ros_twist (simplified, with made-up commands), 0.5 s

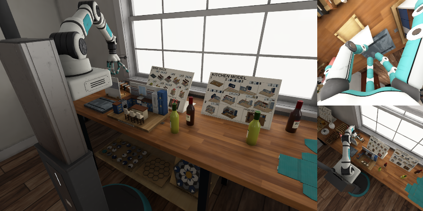R 591 391 243, -12 -4 -99, -99 0 12, 27, tips 0 -22 146, 112 -36 129, 13 17 147, -12 17 147, -113 -37 129. Base. Camera -320 -733 614, 71 54 -45, 58 -81 -6

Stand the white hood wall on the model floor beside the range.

twist: {linear: {x: 0.008, y: 0.148, z: -0.001}, angular: {x: 0.05, y: 0.00, z: -0.02}}
gripper: {position: 0.027}
thumb: {thumb_x: 0.000, thumb_y: 0.000, thumb_z: 0.000}
index: {index_x: 0.000, index_y: 0.000, index_z: 0.000}
middle: {middle_x: 0.000, middle_y: 0.000, middle_z: 0.000}
ring: {ring_x: 0.000, ring_y: 0.000, ring_z: 0.000}
little: {little_x: 0.000, little_y: 0.000, little_z: 0.000}
cmd_vel: {linear: {x: 0.000, y: 0.000}, angular: {z: 0.000}}
